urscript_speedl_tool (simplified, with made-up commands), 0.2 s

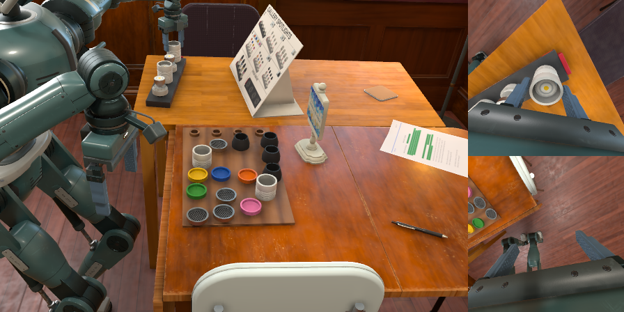R -172 519 628, 1 100 0, -20 0 -98, 110. L -202 748 1789, 0 100 1, 73 -1 69, 61. Base. Camera 838, 3 58 81, 100 -5 0

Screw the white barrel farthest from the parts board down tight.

right: speedl(in_tool([0.000, 0.000, 0.000, 0.00, 0.00, 0.00]), a=5)
right: rq_move(0)
left: speedl(in_tool([0.001, -0.001, -0.001, 0.02, 0.02, -2.00]), a=5)
left: rq_move(114)
set_base([0.000, 0.000, 0.00])
